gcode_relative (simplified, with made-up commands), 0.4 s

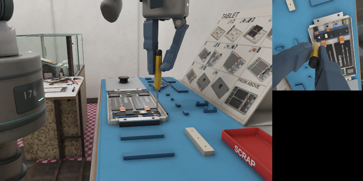R 611 -173 125, 0 1 -100, -98 19 0, 13. Base. Camera 675 -641 203, -21 94 -26, 98 22 0

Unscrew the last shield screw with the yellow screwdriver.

G91 G1 X-1.0 Y-5.3 Z0.0 A0.1 B0.5 C49.7 S3.4
